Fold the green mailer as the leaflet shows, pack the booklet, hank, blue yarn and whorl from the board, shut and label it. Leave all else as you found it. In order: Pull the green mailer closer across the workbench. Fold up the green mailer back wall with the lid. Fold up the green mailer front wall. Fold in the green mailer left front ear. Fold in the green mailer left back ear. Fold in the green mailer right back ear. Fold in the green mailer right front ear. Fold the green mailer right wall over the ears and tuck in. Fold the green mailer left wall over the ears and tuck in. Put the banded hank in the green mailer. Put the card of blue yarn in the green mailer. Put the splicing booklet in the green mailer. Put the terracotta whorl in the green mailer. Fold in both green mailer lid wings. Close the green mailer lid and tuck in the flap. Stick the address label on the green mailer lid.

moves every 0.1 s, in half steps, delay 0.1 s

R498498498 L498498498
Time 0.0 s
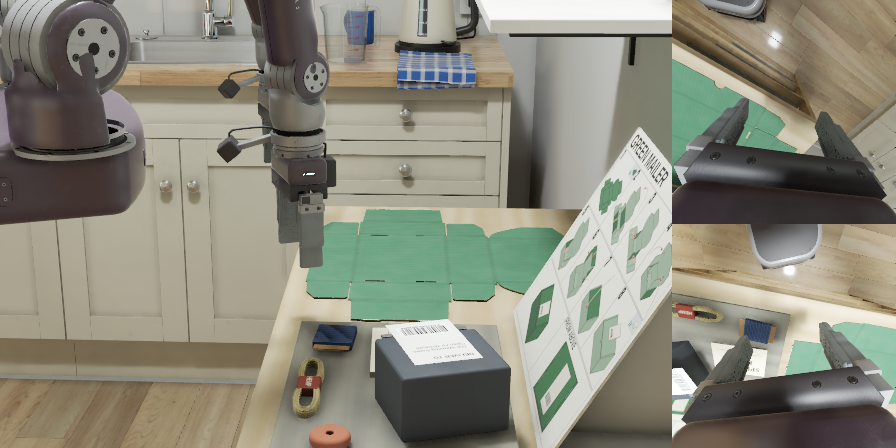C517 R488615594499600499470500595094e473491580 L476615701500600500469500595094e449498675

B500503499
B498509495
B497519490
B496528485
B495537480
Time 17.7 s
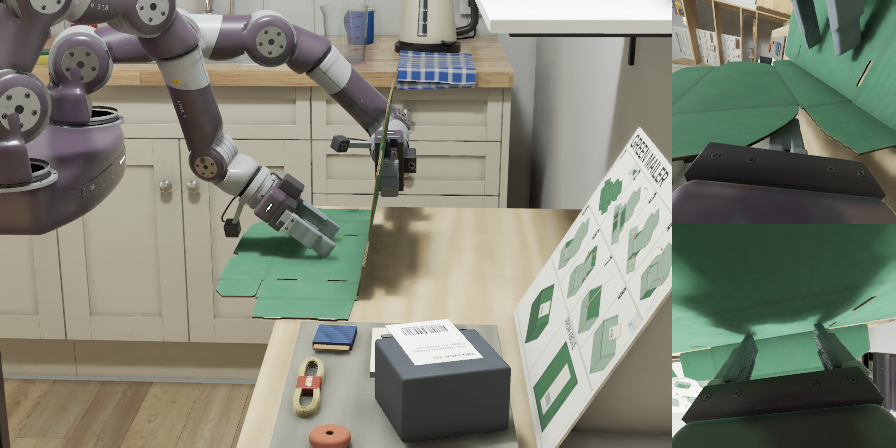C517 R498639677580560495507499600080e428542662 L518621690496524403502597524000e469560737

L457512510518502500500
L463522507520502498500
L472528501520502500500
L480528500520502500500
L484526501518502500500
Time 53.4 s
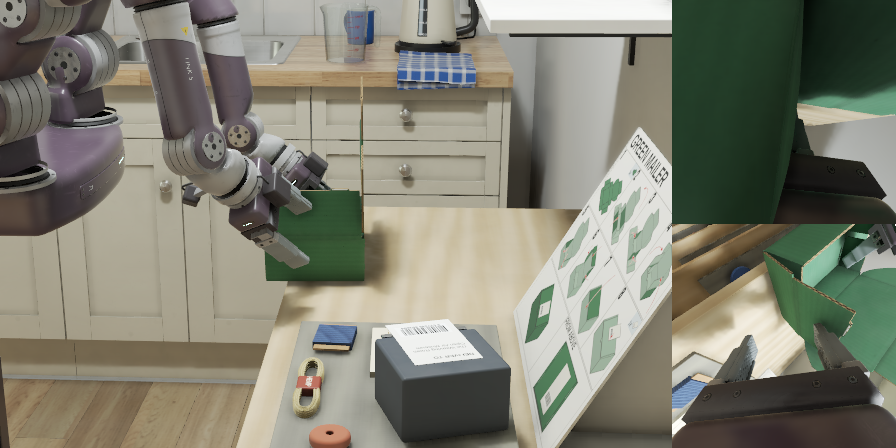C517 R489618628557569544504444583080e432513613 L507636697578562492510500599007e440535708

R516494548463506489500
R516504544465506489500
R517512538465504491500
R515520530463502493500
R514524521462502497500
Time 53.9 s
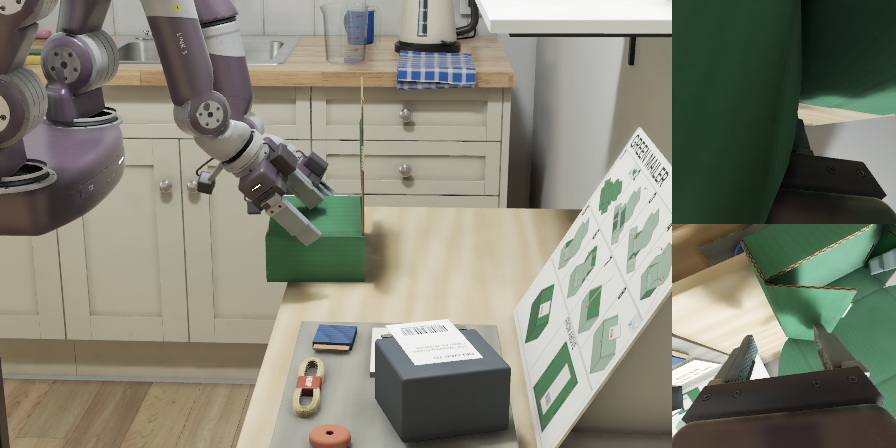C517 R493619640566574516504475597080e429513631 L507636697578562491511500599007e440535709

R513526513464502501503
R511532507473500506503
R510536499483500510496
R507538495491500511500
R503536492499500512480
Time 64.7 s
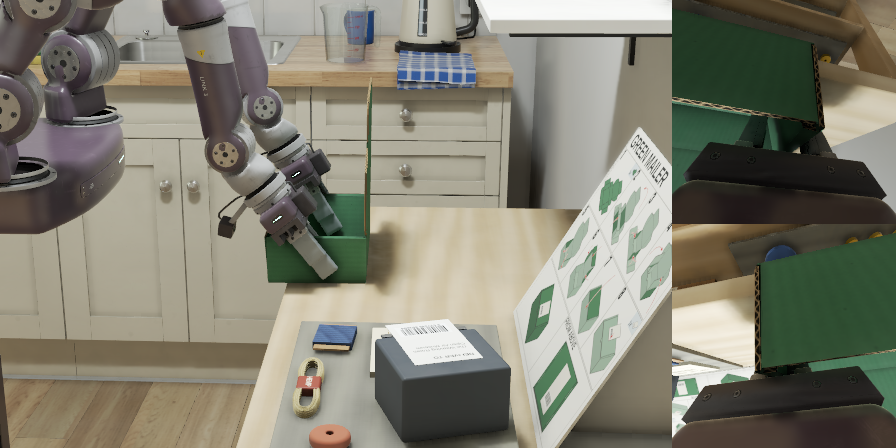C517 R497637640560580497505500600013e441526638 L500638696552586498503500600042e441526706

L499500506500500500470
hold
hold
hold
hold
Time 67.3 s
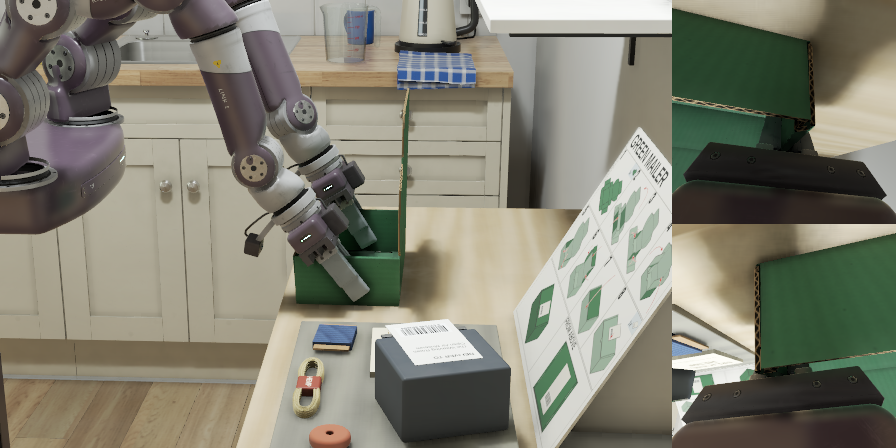C517 R509637618560580495509500600014e445529623 L514638674554584496507500600014e450530692

R500506502 L508506499500498482509
R506508503498498496500 L506510499499498486500
R514514501500494496500 L502516496
R516516501500494496500
R512516501500496496516 L500518496500500498516
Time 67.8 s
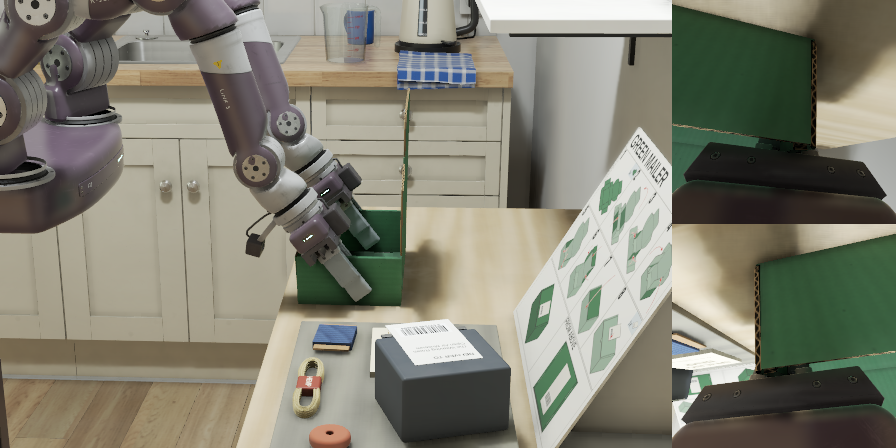C517 R509637618560580495507500600014e446530623 L515638674561579496506500600014e449533692

hold
hold
hold
hold
hold
L502514500
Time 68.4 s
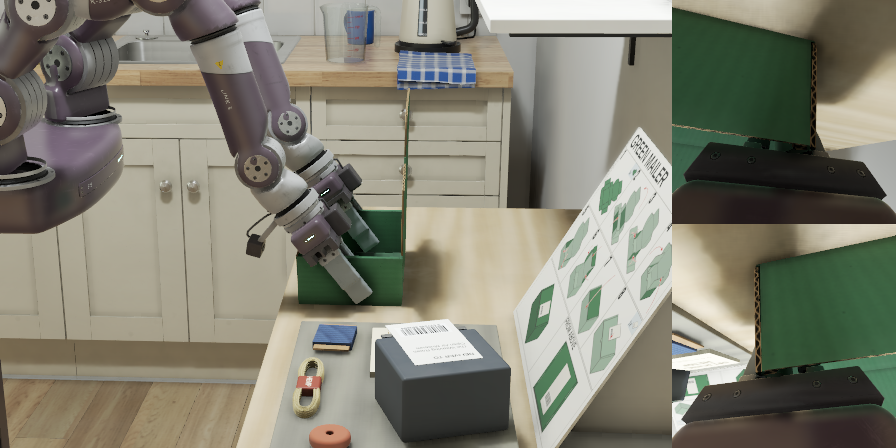C517 R510637618560580496506500600030e446530622 L515638674560580495507501600031e449533692

R498494500 L488494501
R480464502 L470466501
R462438503 L462438503
R451424506 L451426506
R451426506 L451426508
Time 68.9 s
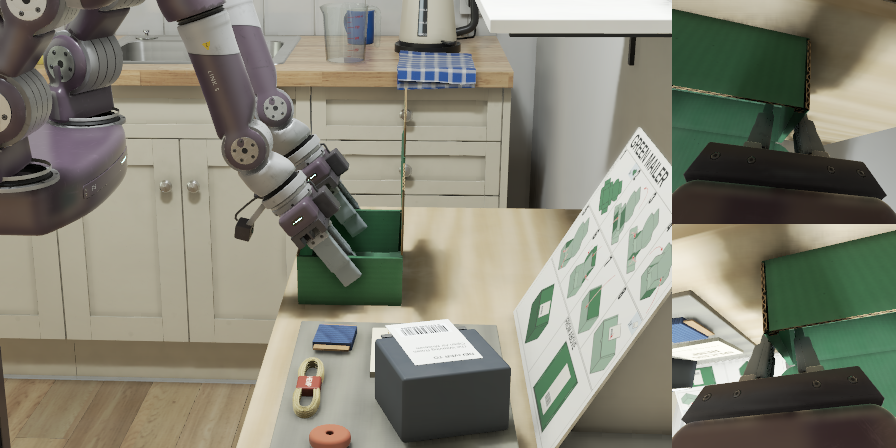C517 R504629618561579496506500600030e440523623 L509630674561579496506500600031e443525693

R457432504 L455432506
R474454504 L470454503
R490480503 L488482503
hold
hold
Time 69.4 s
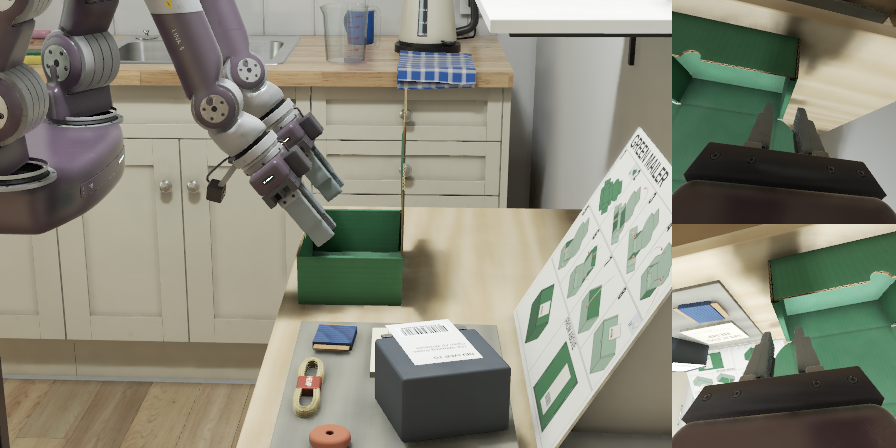C517 R497617619562579496506500600030e427511624 L501618675561579496506500600031e433513696

hold
hold
R496498502
R496498502 L496498502
R496498500
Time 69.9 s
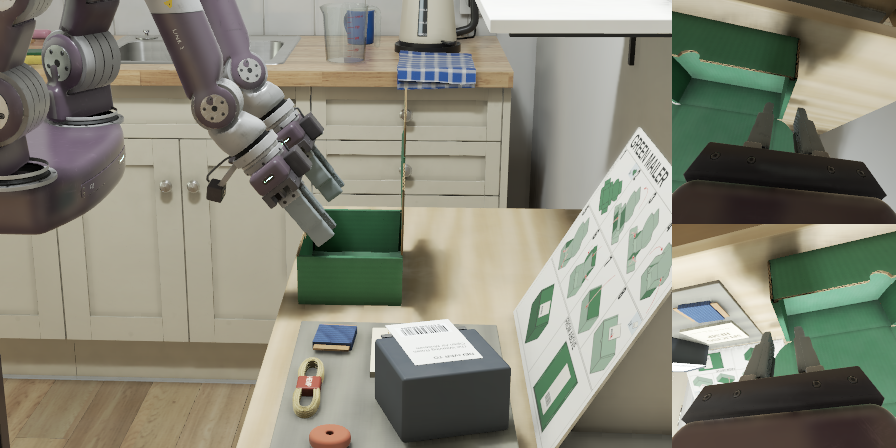C517 R496617619562579496506500600030e427511624 L500618675561579496506500600031e433513696

L498498502
hold
R498498502
R498496502 L498496502
R498486502e504486500 L498486502
R498472502e506472501 L498472502
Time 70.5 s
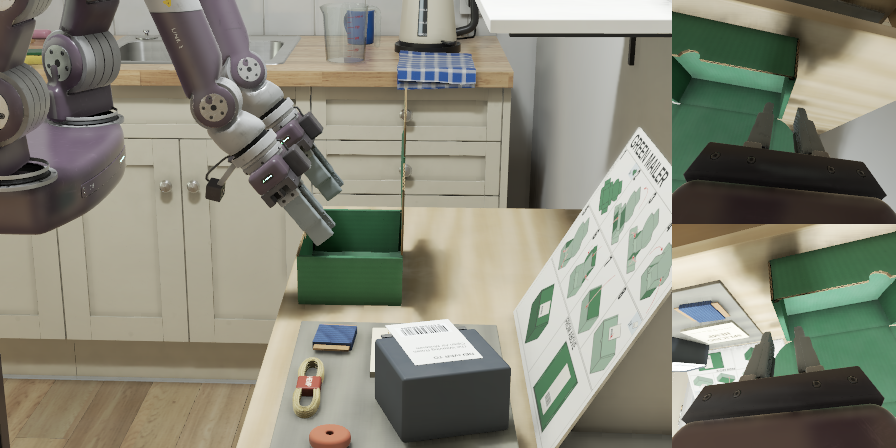C517 R496615619562579496506500600030e427510624 L500616675561579496506500600031e433512697

R500466502e504466500 L500466500
R500470500e502474500 L498472500
R498484500e502486500 L498486500e496492504
L498496502
hold
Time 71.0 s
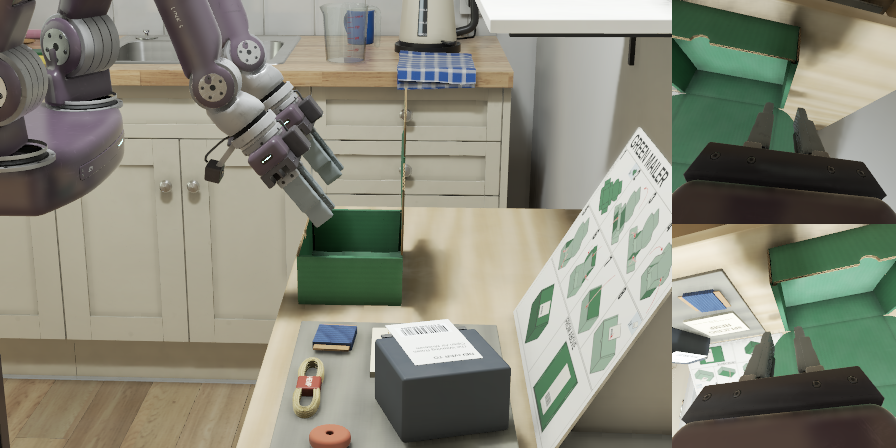C517 R496610618562579496506500600030e428504624 L500611675561579496506500600031e432507697

hold
hold
B500498500
B499490500
B498478500
B497466500
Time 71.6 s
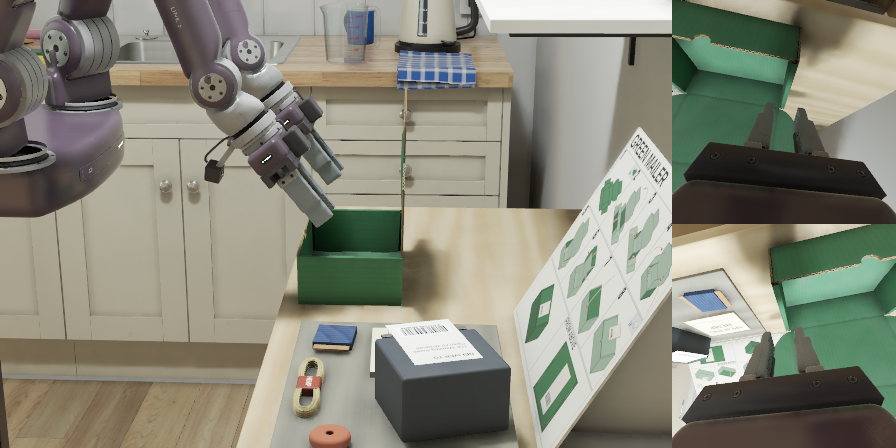C517 R496610617561579496506500600030e427504619 L500611673561579496506500600031e432507692

B497456500
B496448500
B495442500
B495438500
B495437500
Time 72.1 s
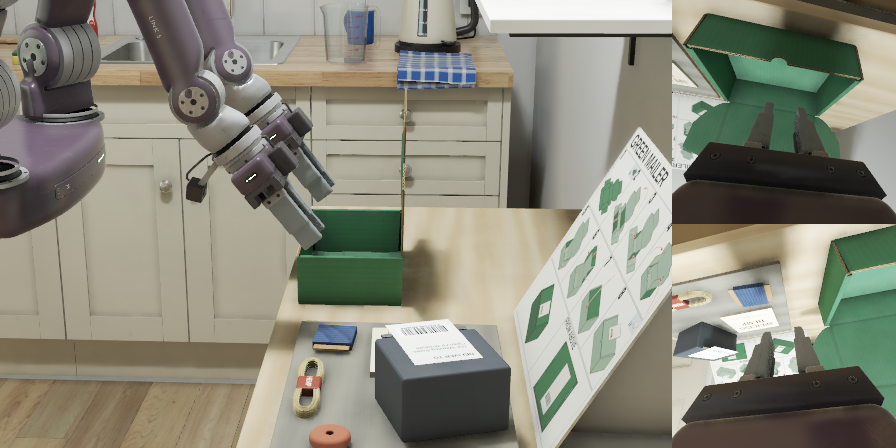C517 R492610588562579496506500600030e422504590 L496611645561579496506500600031e427507663

B495438500
B496442500
B496448500
B496456500
B497465500
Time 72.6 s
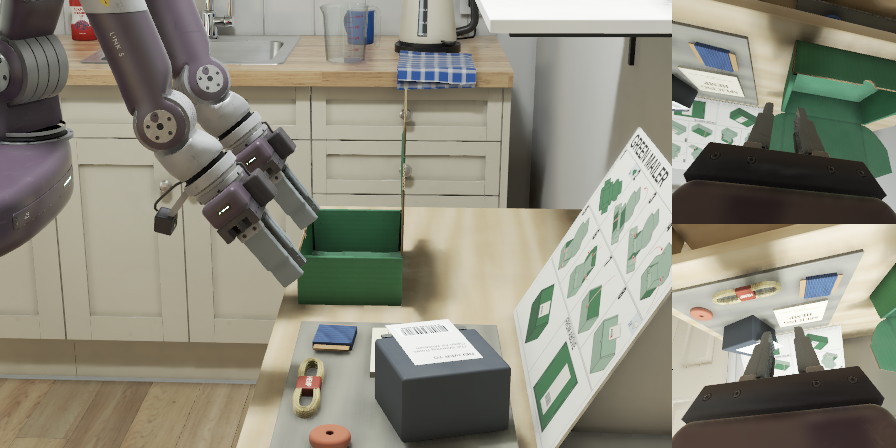C517 R487610559562579497506500600030e419504565 L492611615561579496506500600031e424507637

B498476500
B499489500
hold
hold
hold
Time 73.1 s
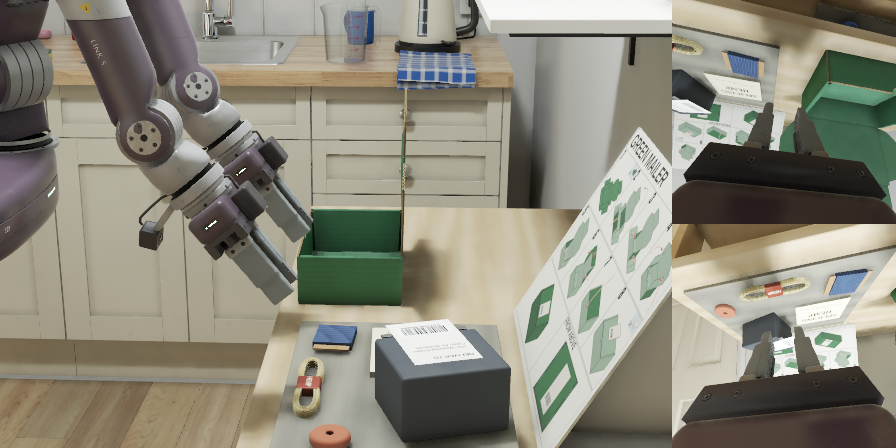C517 R486610548562579496506500600030e417504554 L490611605561579496506500600031e422507627

hold
hold
hold
hold
R500496502514518497514 L504490545498510496510
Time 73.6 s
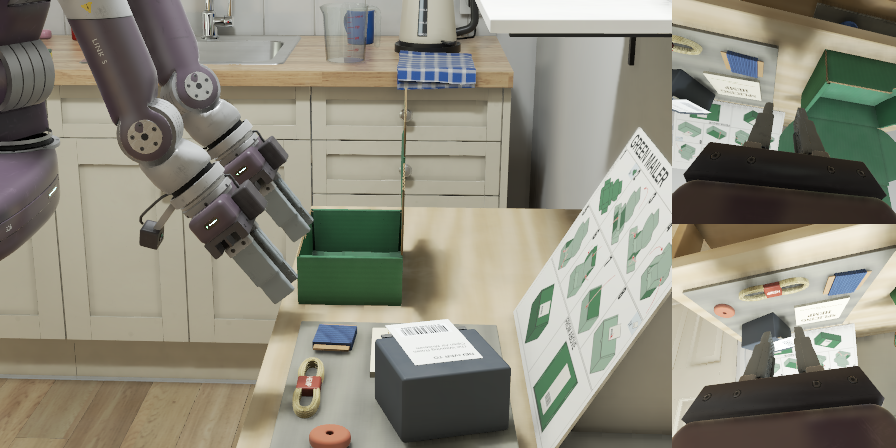C517 R486610548562579496506500600030e417504554 L490611605561579496506500600031e422507627

R500494500528536497500 L508482583497518494500
R498492502528536497500 L504486589496518496500
R498494502524532496500 L501492576498516496500
R500496498522530496500 L502494568500514496500
R502496498524530496500e500500500 L503494575500514496500e504494543
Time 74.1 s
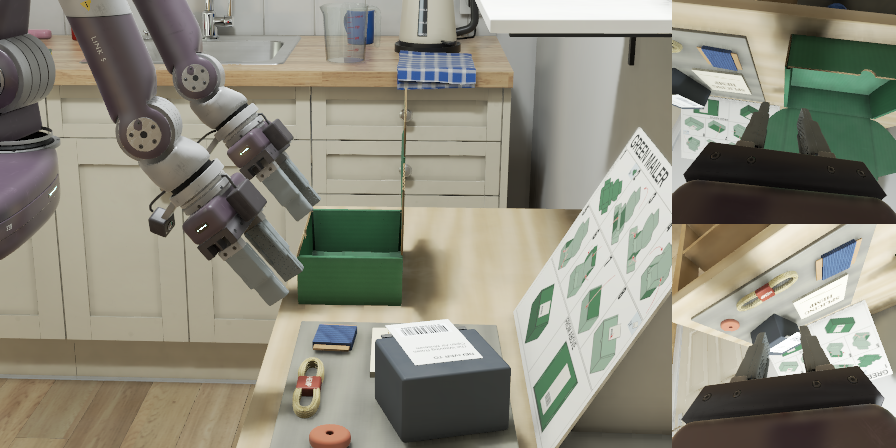C517 R486609548563578496534477591044e417504554 L492608624564576485521502598041e414509644

R502494498527534494500 L504494583500516496500
R500494500529538495500 L506494587499520494500
R500494500531540495500 L506494593497522494500
R500492500533540493500 L503492599497522494500
R500492498535542493500 L503492599499522494500
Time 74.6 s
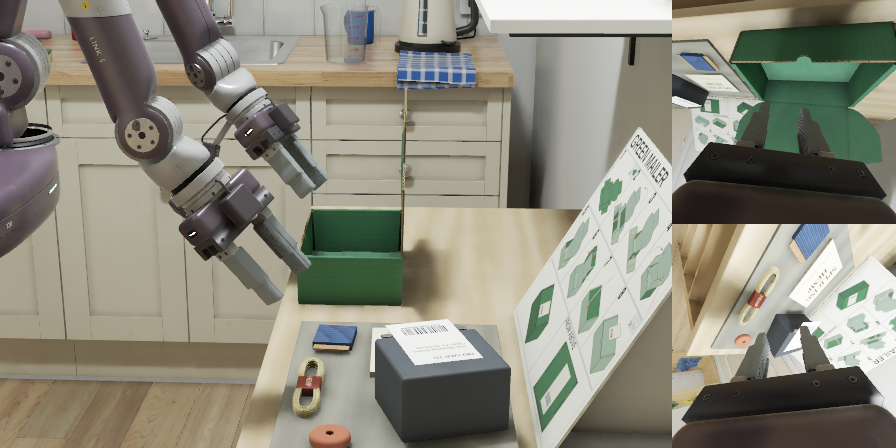C517 R487608548565576495561453564044e416503554 L493606648563572471538503592041e422505661

R498494498535542493500 L505492599499522494500
R500494498535542493500 L507492599497522494500
R502496498530536503500 L507492599497520494500
R504500496520524518500 L505492599499520492500
R505504494513516529500 L505492599499522492500
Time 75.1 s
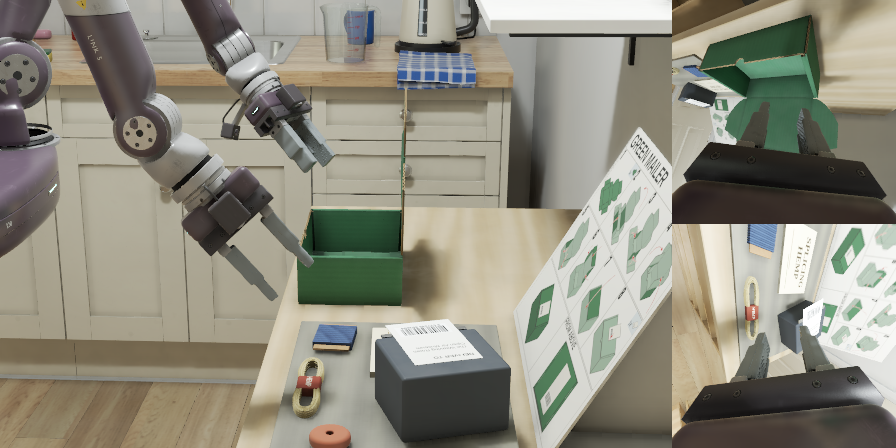C517 R487607548565576494575438524044e416503554 L494605673560567457555503583041e425508678

R507504493511512531500 L507492599499522494500
R507506493511512533500 L507492599499522494500
R505506492509514533500 L505492599497520494500
R505504492509516533500 L503494575499516494500
R505504492509514533500 L501496534
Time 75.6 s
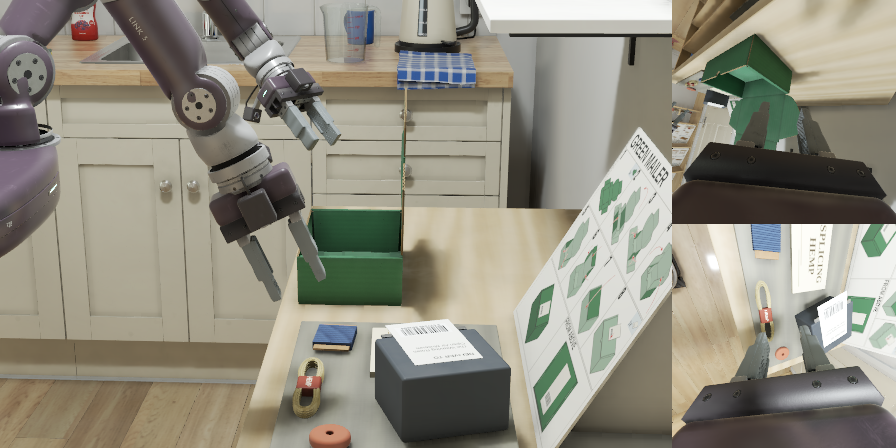C517 R489609546538592496592462506044e422504553 L495603701554563443572501569041e427520698

R503514490513510531500 L500496504500500498500
R501528490526504528500
R503538492534498525500
R505540494538496524500
R500530496531496517500
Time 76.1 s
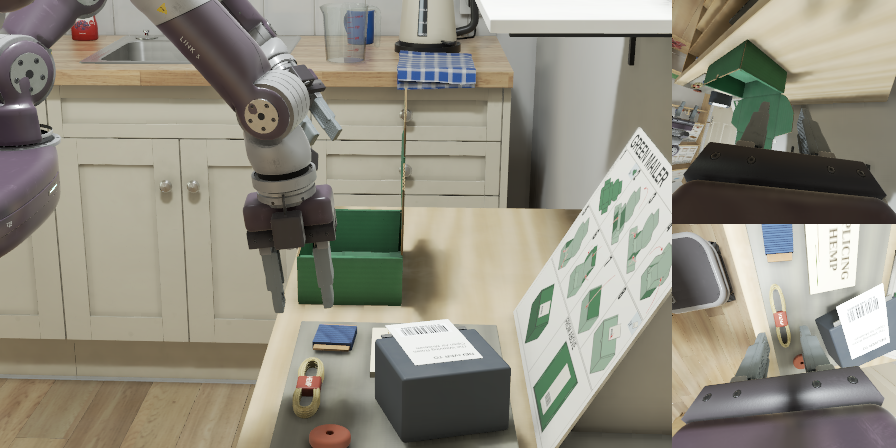C517 R491614545509599512600491496044e433513547 L496603705553562442574500567041e428523700

R498512498515498507500
hold
hold
hold
hold
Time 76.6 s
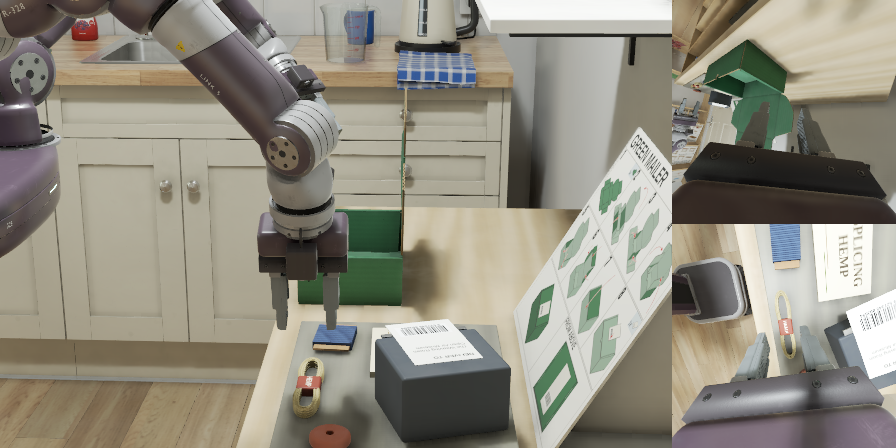C517 R491618545501597526600500497044e438520542 L495603706553561442574500567041e427523700

hold
R500502496 L501498494
R501502494
R498500496
hold
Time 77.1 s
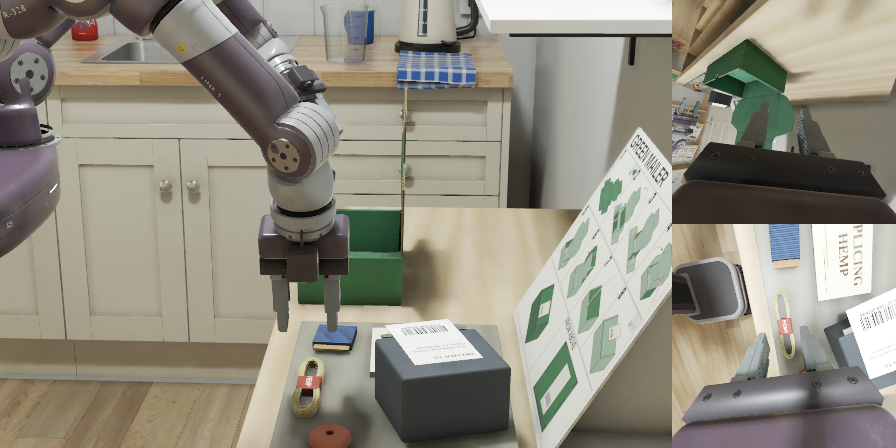C517 R492618544501597526600500497044e438521542 L496603705553562442574500567041e428523700

hold
R499524506500498500500
R499550510500496500500
R501560512498496500500
R499558512500496500500
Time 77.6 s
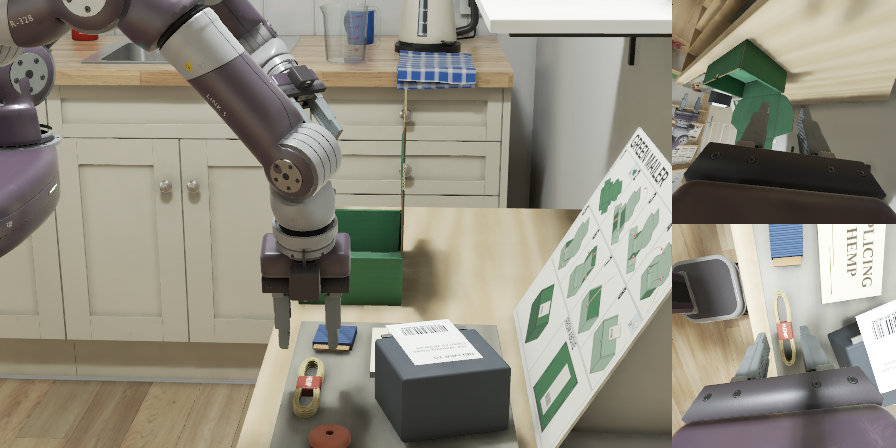C517 R492627546500597526600501499044e442526543 L496603705553562442574500567041e428523700

R497554508
R498548502
R498532500
R498514498
R498504498
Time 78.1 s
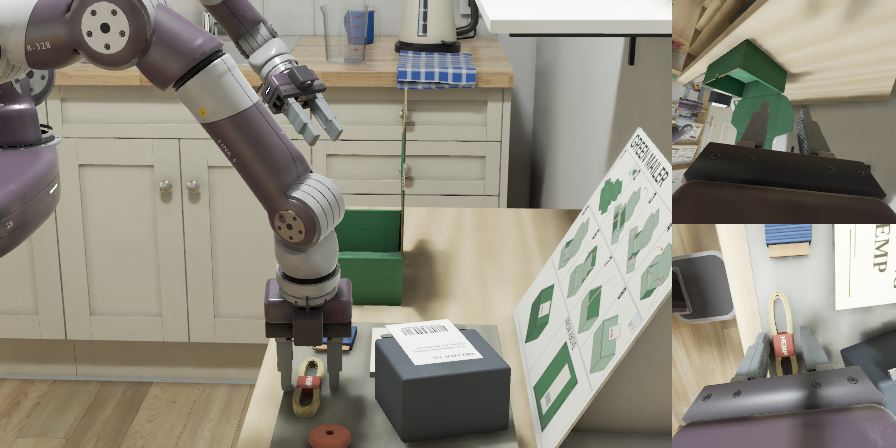C517 R492638547499597526600501500044e445534542 L496603705553562442574500567041e428523700

hold
hold
R498500498500500498460
R498500498500500498460
R500502500500500500490
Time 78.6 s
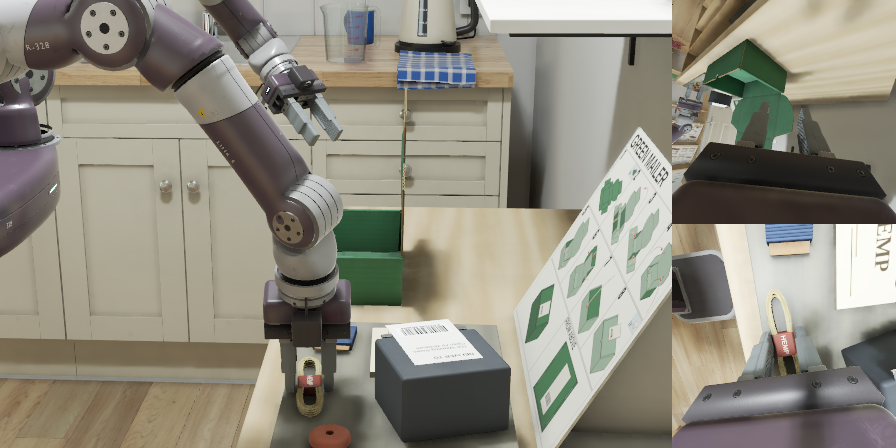C517 R492638547500597526600500500028e445534542 L496603705553562442574500567041e428523700

R500502500500500500490
R500500500500500498490
R498500500500500498490
R498496500
R500468500
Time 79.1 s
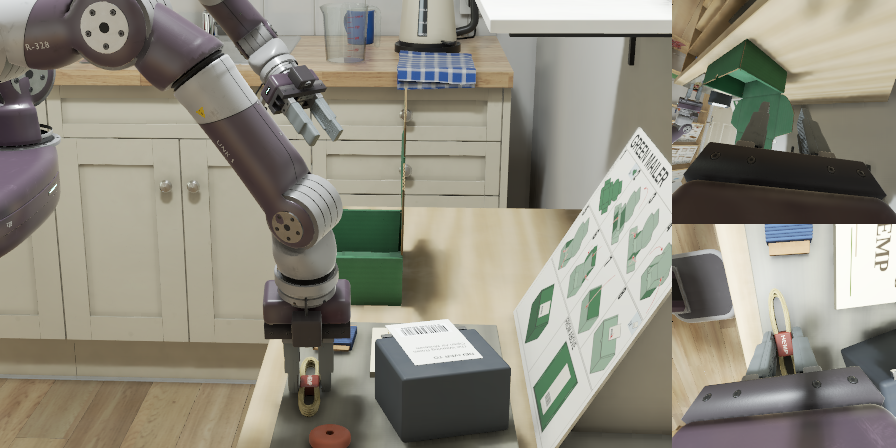C517 R492638547500597526600500500026e445533542 L496603705553562442574500567041e428523700

R500440500
R496452500
R496482498
R498498498
hold
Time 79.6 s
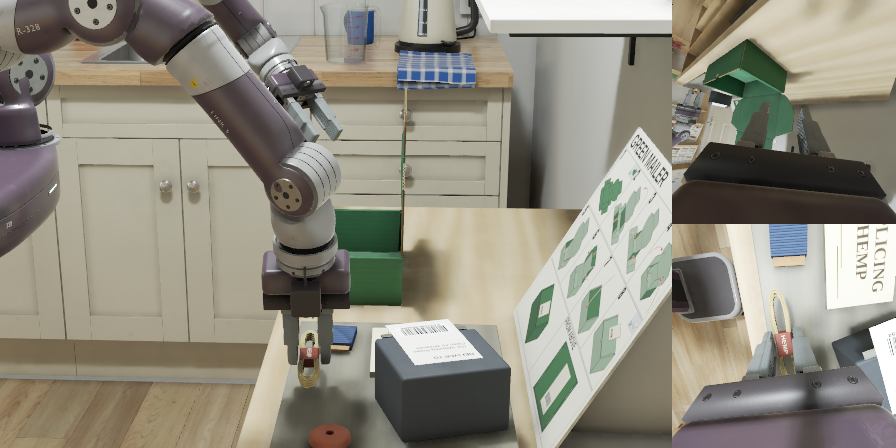C517 R492630547500597526600500500026e442528543 L496603705553562442574500567041e428523700

R498492500
R492454501
R489420509
R501420534500502502500
R516438562500506502500
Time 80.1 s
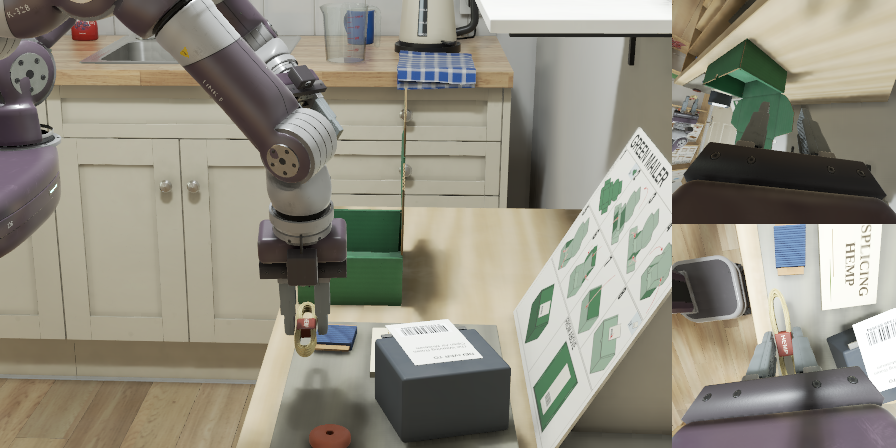C517 R491617551500597525600500499026e438519546 L496603705553561442574500567041e428523700

R527460583502506500500
R528478593502506496500
R521486596501504492500
R513490598501502490500
R509492599501500488500
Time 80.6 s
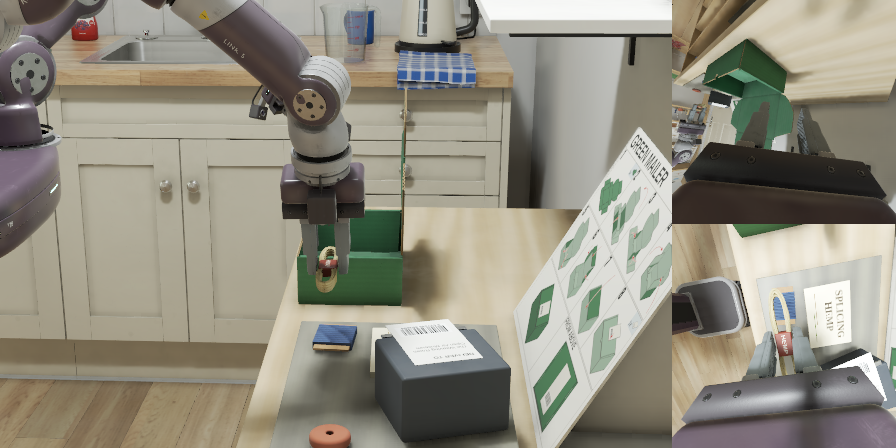C517 R497611574504597525600497495026e438517557 L496603705553562442574500567041e428523700

R509494599501500486500
R507496599501500486500
R507496599501500486500
R511498599501500486500
R513502600501498488500
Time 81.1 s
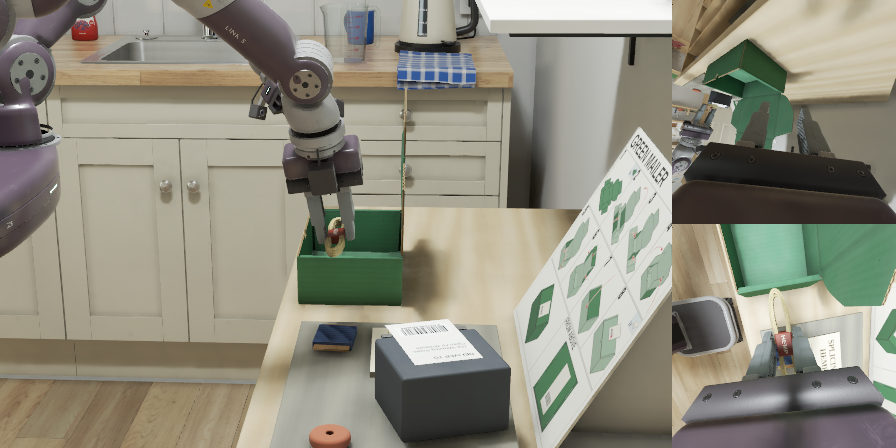C517 R500610601515596524599485495026e436516571 L496603705553562442574500567041e428523700

R515506600501500488500
R517508598501500486500
R515510598501500486500
R517510598501500486500
R517512596501500486500
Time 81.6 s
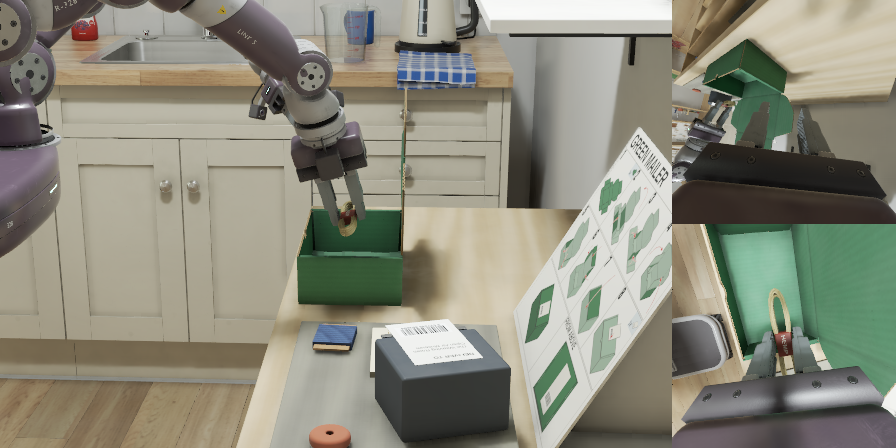C517 R505613632527593523596474495026e436525590 L496603705553562442574500567041e428523700

R520518592501500486500
R525540577501498488500
R531562557503498492500
R535580531503500494500
R533586513
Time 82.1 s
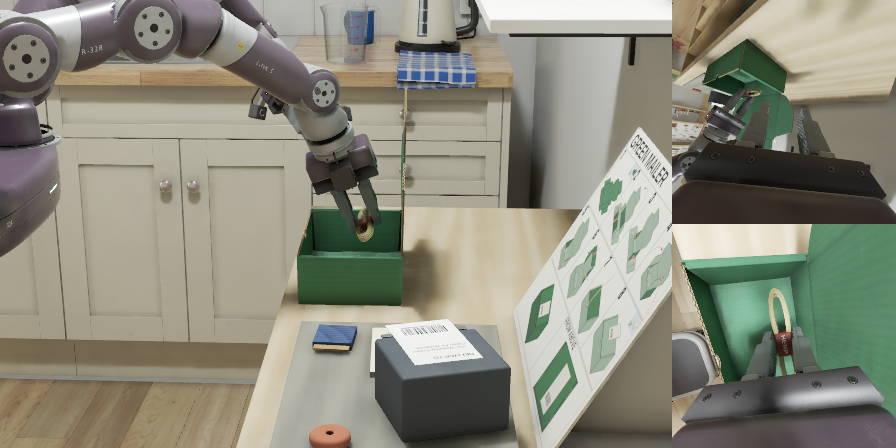C517 R513627651533591523594467496026e440548601 L496603705553562442574500567041e428523700

R524564502
R514536499
R508522499
R506520499500500498512
hold
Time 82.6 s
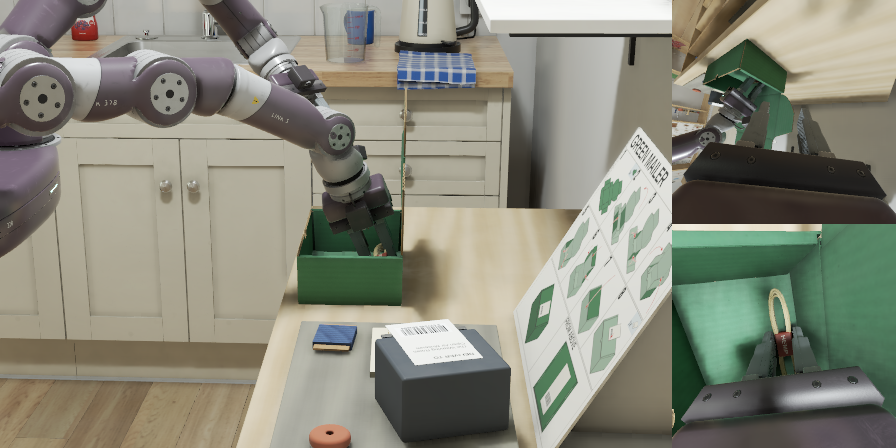C517 R517638652535591524594465495031e442564602 L496603705553562442574500567041e428523700

R498506496
R498508496500500500500
R496502496
R486476495
R475446492
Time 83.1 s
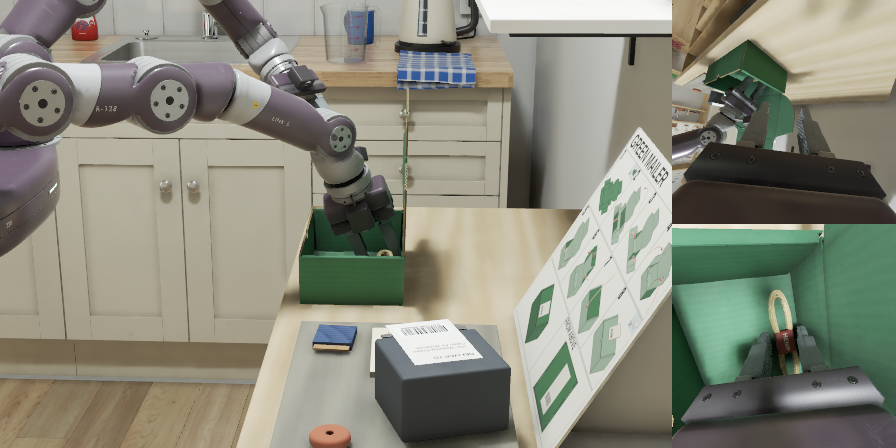C517 R517637652534591524594466495037e442564602 L496603705553562442574500567041e428523700

R471426491
R467422491
R468424493
R472432493
R482456494
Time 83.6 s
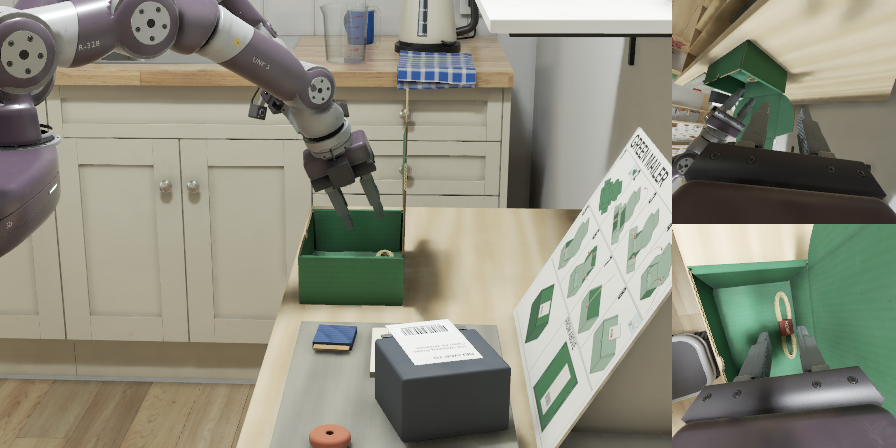C517 R510619650535591524594465495038e438540600 L496603705553561441574500567041e428523700

hold
R496498498
hold
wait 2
R496496498
hold
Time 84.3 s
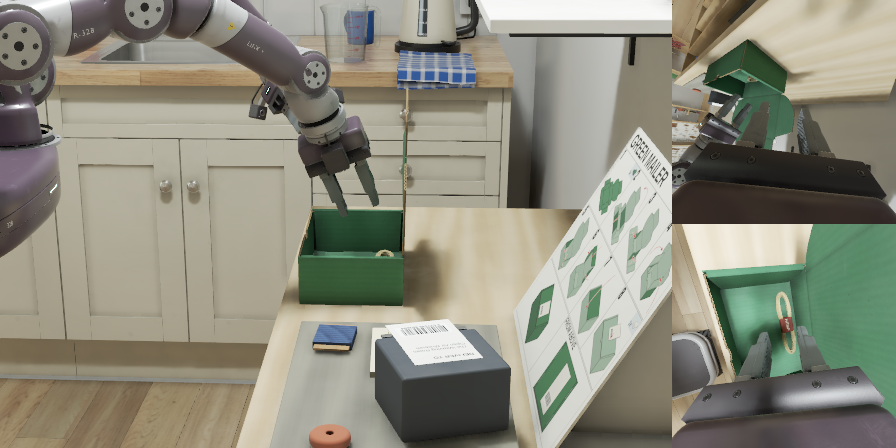C517 R508615650534591524594466495038e436535600 L496603705553562442574500567041e428523700

hold
R498496498
hold
hold
R492492457501502506528
R485486418501502510500
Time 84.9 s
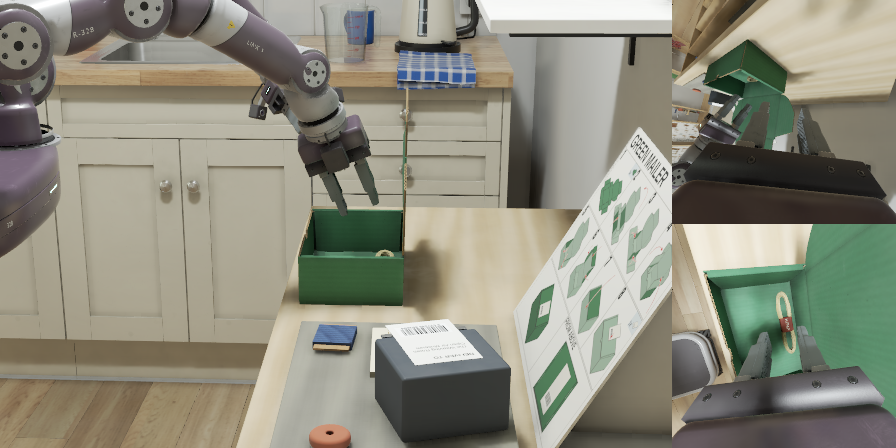C517 R508615650534591524594466495038e436535600 L496603705553562442574500567041e428523700

R483484404501502512500
R483484402501502514500
R483484402501502514500
R483486404501504514500
R483486404501504514500
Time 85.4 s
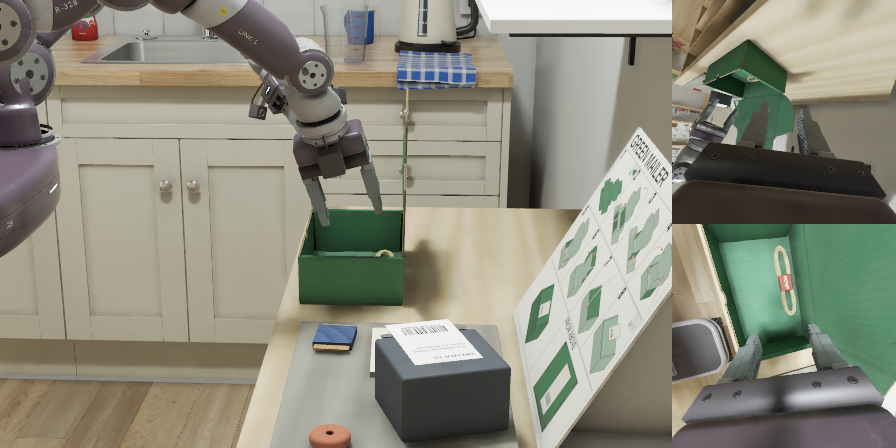C517 R505611625525594525597476493066e436523586 L496603705553561441574500567041e428523700

R483484402501502514500
R483486402499502514500
R483492402499502514500
R485508406501502514500
R486526408501504514500
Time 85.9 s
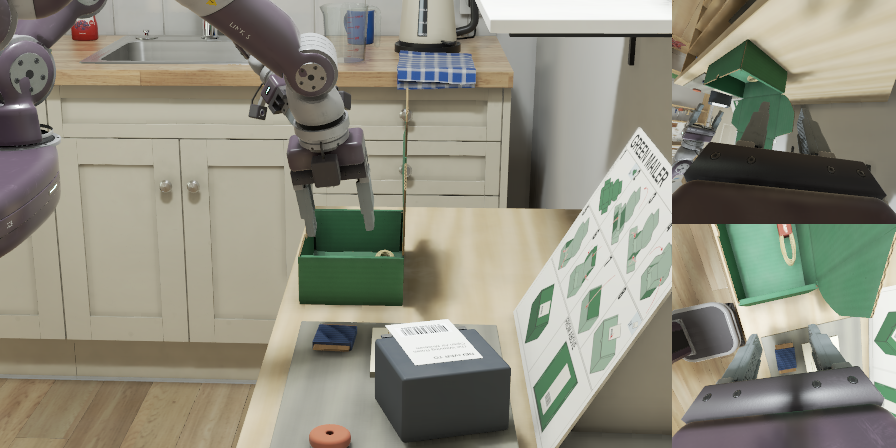C517 R500608597512596525599490490066e436517569 L496603705553561441574500567041e428523700

R490544415501504514500
R493550427499502512500
R494534455499502508500
hold
hold
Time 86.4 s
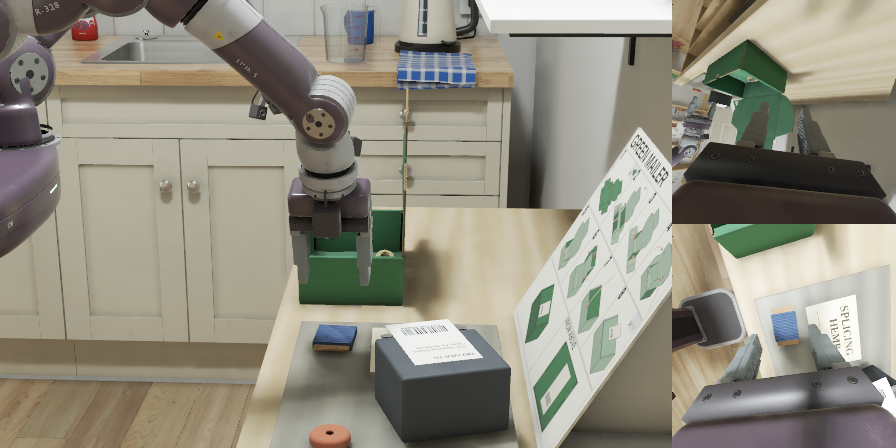C517 R499618580503597526599500488066e441523561 L496603705553562442574500567041e428523700

hold
R500524504
R501550510
R501560514500502500500
R499558514
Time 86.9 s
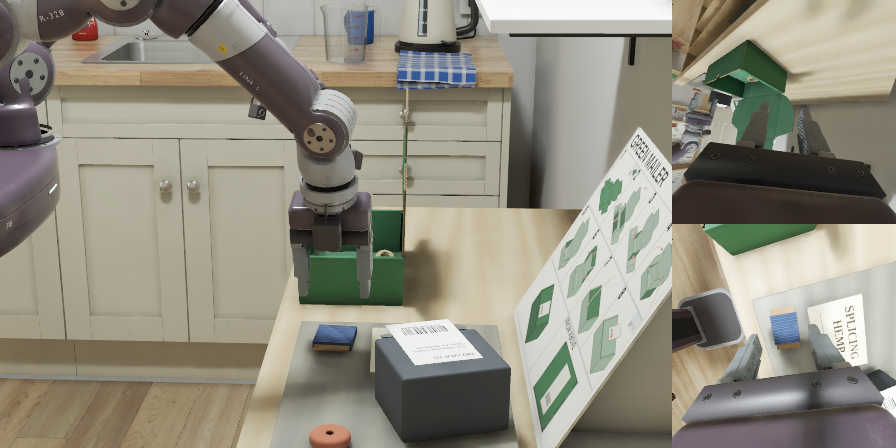C517 R499624581503597526599500488066e443526562 L496603705553562442574500567041e428523700

R497554508500502498500
R496548500
R498532498
R498514498
hold
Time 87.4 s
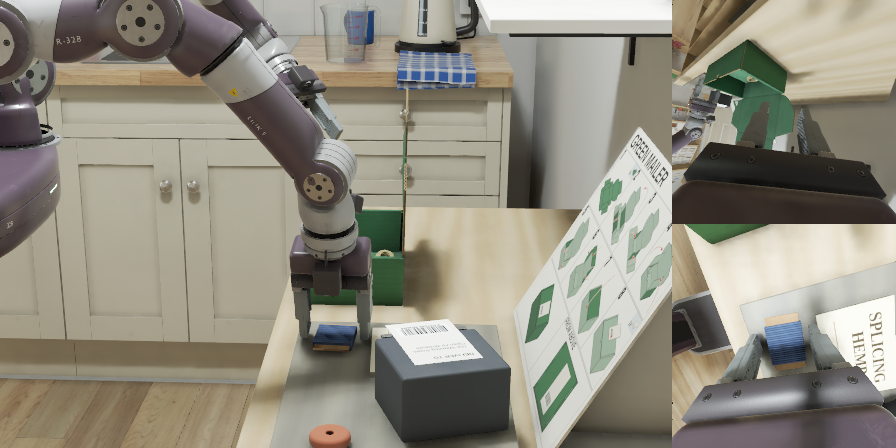C517 R499638583503597525599500487066e447535564 L496603705553562442574500567041e428523700

hold
hold
R498500498500500500460
R498500498500500500460
R498500500500500500460
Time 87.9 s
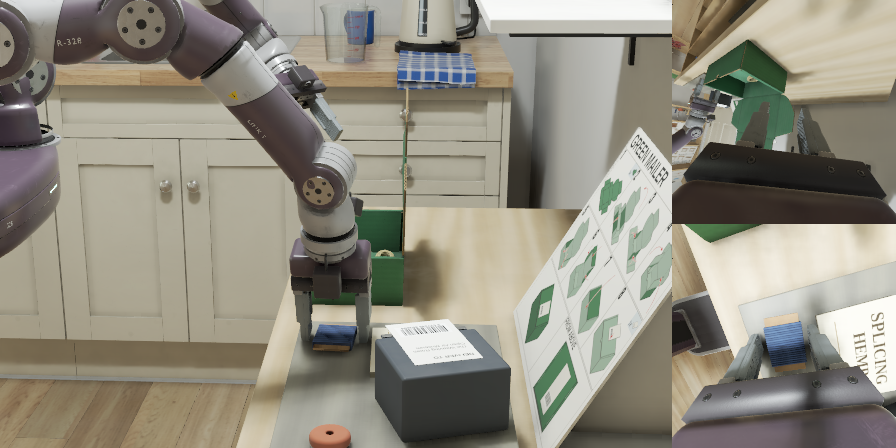C517 R499638583503597525599500486049e447536564 L496603705553562442574500567041e428523700

R498500500500500500490
R498494500500500498490
R500466500500500498490
R500440498500500500490
R498452498
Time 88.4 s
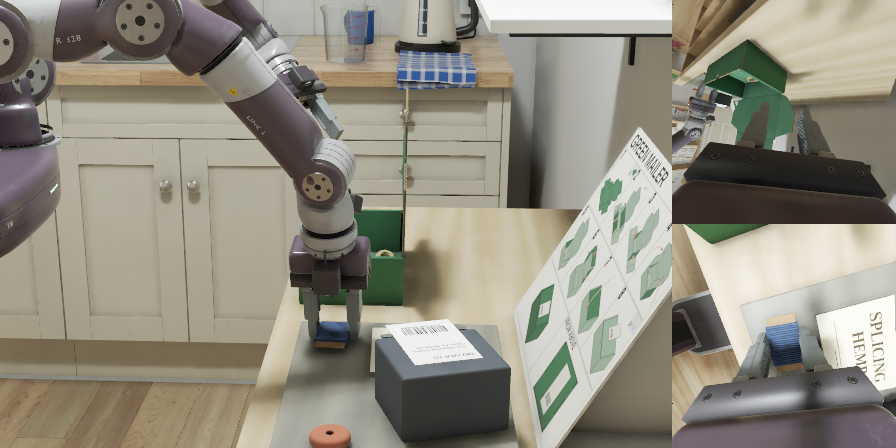C517 R499635583504597525599500486041e446533564 L496603705553562442574500567041e428523700

hold
hold
hold
hold
hold
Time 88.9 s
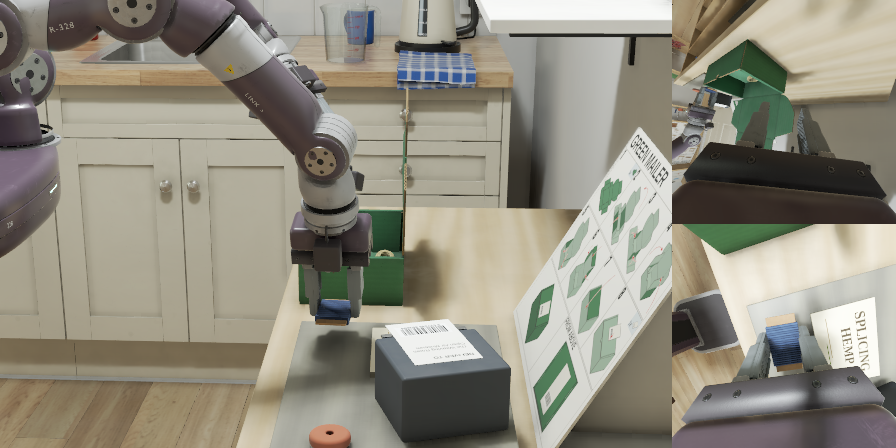C517 R499630583503597525599500486041e445530564 L496603705553562442574500567041e428523700

R490452501
R487410511
R493410537500498500500
R504432569500496500500
R510462589502496498500
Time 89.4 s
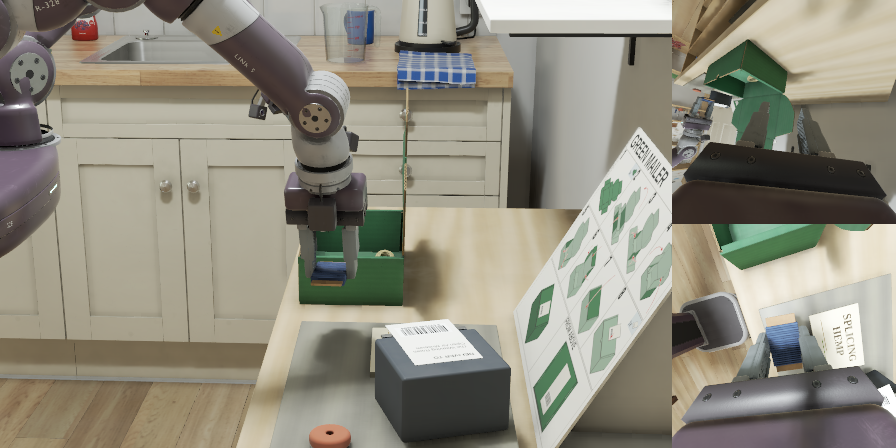C517 R498614589504597525599499487041e439520568 L496603705553561442574500567041e428523700

R511486599502496498500
R508502605502494498500
R504512605
R504516605502496496500
R505520603500496496500
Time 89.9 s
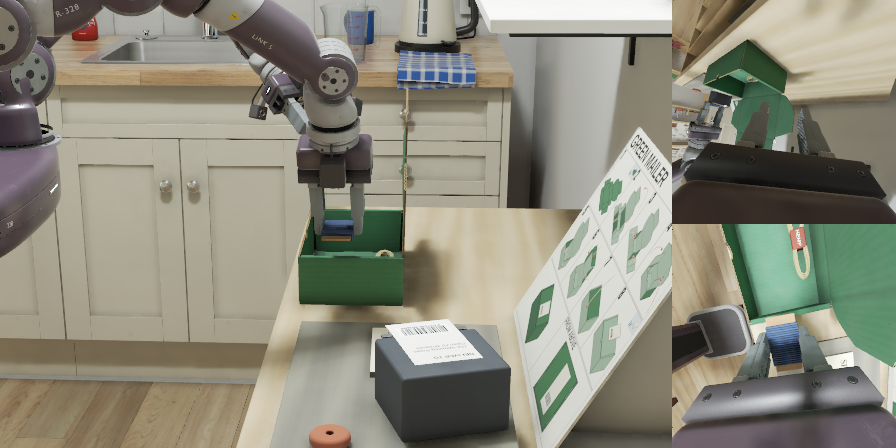C517 R500613617504597525600499491041e441528583 L496603705553562442574500567041e428523700

R504540591500496496500
R503564573
R504584545
R504592520
R501570506
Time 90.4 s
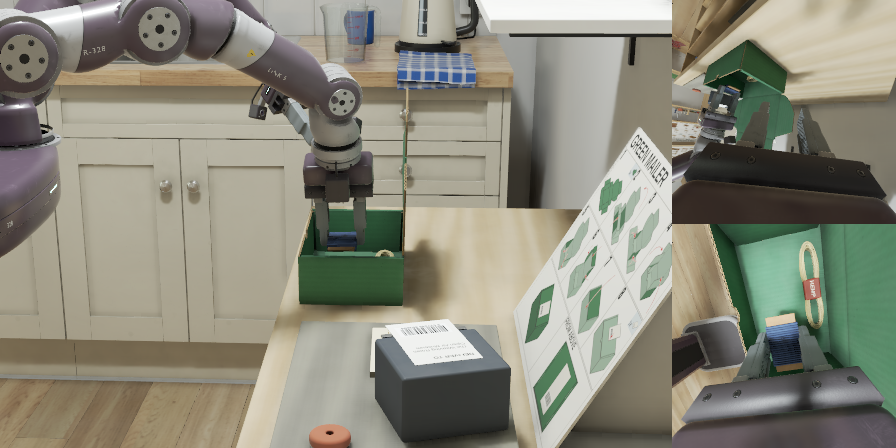C517 R502629637504597524600497494041e444547594 L496603705553562442574500567041e428523700

R498540500502500498500
R498524500
R500520500500500498512
R498512498
R498502498
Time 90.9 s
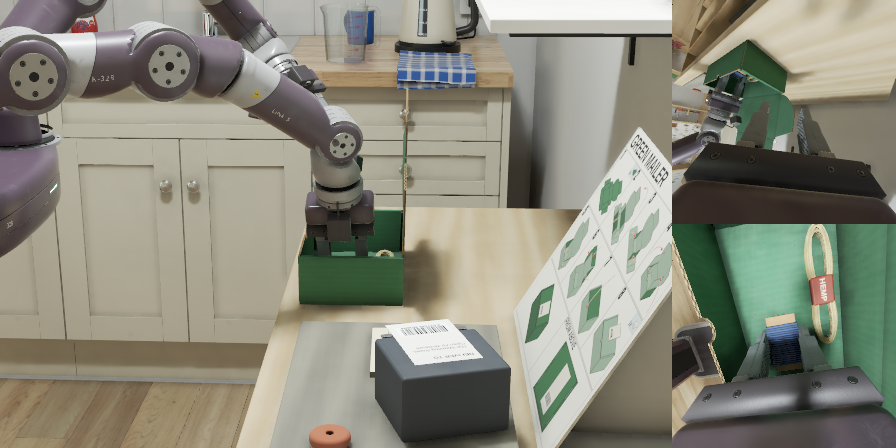C517 R502639638505597525600497494053e445553594 L496603705553562442574500567041e428523700

hold
R498492498
R497452494
R495410489
R493392487
